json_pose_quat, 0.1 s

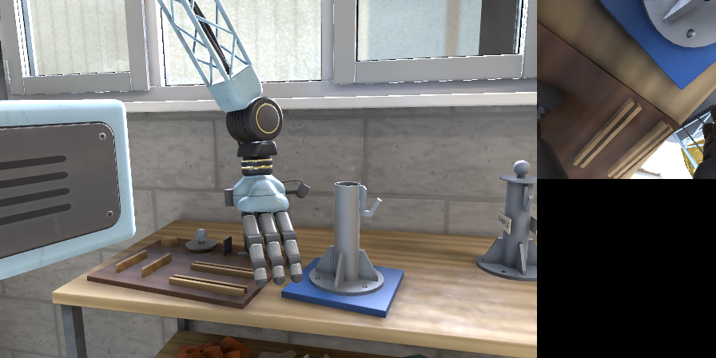R 640 146 32, -7 -9 -99, -63 -76 12, 152, tips 0 -119 156, 30 119 160, 0 118 160, -30 118 160. Camera 28 -321 340, 79 58 -18, 59 -81 -2
{"arm": {"position": [0.640, 0.146, 0.032], "rotation": [0.057, 0.939, -0.338, -0.018], "gripper": 0.152, "thumb": [0.000, -0.119, 0.156], "index": [0.030, 0.119, 0.160], "middle": [0.000, 0.118, 0.160], "ring": [-0.030, 0.118, 0.160]}}

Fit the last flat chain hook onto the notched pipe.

{"arm": {"position": [0.641, 0.145, 0.050], "rotation": [0.062, 0.938, -0.339, -0.019], "thumb": [0.000, -0.118, 0.156], "index": [0.030, 0.118, 0.160], "middle": [0.000, 0.119, 0.160]}}
